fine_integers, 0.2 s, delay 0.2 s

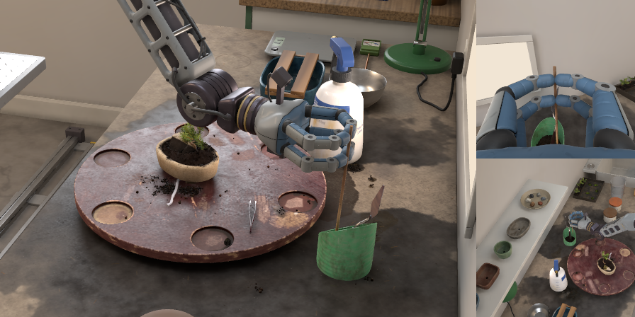R 1109 -303 229, 94 -34 -4, -34 -94 -2, 0, tips 18 -8 130, 18 7 130, -18 7 131, -18 -8 131. Camera 1167 -1310 786, -19 84 -50, 97 23 2
110929,-30262,22878,20807,-3860,20022,0,1848,-802,12998,1842,719,13016,-1842,719,13082,-1842,-809,13076

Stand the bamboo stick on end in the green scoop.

110937,-30312,22426,20874,-3895,19977,0,1848,-432,12761,1842,-60,12525,-1842,-85,12592,-1842,194,12382
